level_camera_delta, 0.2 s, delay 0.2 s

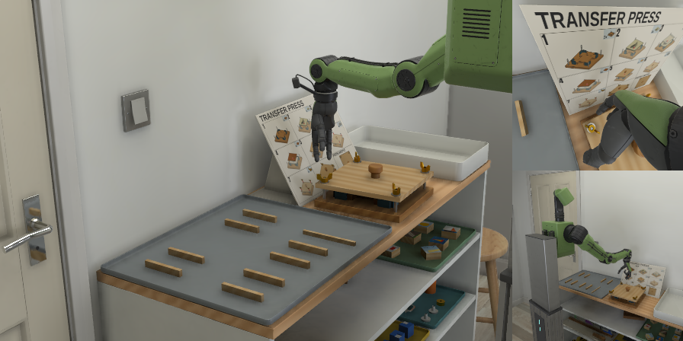R 160 608 1995, 1 81 -58, -2 58 81, 45, tips 15 8 124, 22 96 126, 6 40 64, -12 93 121. Base. Camera 766, -1 31 95, 100 2 0

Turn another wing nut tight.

R519500501500427498499i501500500m500500500r500500500
